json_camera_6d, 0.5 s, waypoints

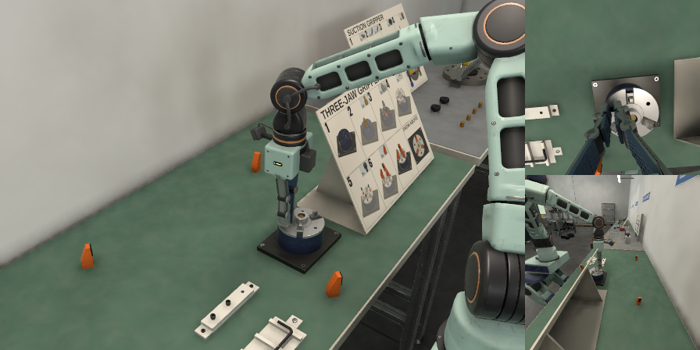R 49 85 1044, -1 85 53, 47 -47 75, 8. Base. Camera 1573, 0 -84 -54
{"arm": {"position": [0.049, 0.085, 1.044], "rotation": [-0.884, -0.256, 0.391, 0.467, -0.469, 0.750], "gripper": 0.008}, "base": [0.000, 0.000, 0.000]}

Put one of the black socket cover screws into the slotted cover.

{"arm": {"position": [0.050, 0.087, 1.046], "rotation": [0.077, -0.537, 0.840, 0.997, 0.042, -0.064], "gripper": 0.000}, "base": [0.000, 0.000, 0.000]}
